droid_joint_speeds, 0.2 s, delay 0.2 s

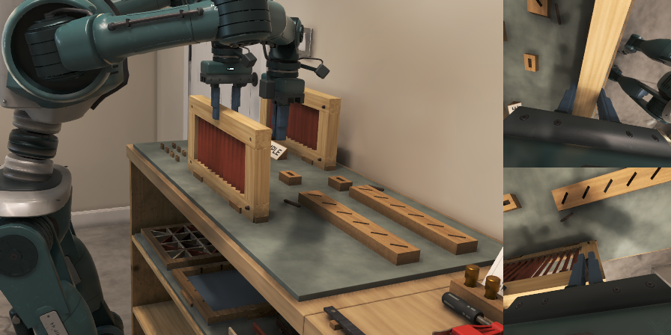R joints 105 25 -105 93 -77 82 53, 474 -84 196, 0 0 -100, 21 -98 0, 7. L joints 113 30 -109 113 -74 76 -1, 390 88 204, 0 -1 -100, -98 -20 0, 35. Torso joints 462. Base. Camera 131 -1316 484, 22 94 -27, 98 -22 4

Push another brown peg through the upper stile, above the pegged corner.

[0.00, -0.03, 0.00, -0.06, -0.03, -0.01, -0.03, 0.80, -0.01, 0.00, 0.00, -0.01, 0.00, 0.00, -0.01, 1.00, 0.000, 0.000, 0.000, 0.00]
